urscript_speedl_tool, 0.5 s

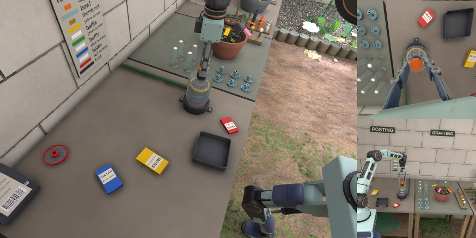R 127 458 617, 0 100 -1, -14 -1 -99, 46. Base. Camera 666, 6 78 63, 100 -8 0

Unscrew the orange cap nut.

speedl(in_tool([-0.001, 0.000, 0.000, 0.01, 0.00, -1.10]), a=5)
rq_move(202)
set_base([0.000, 0.000, 0.000])
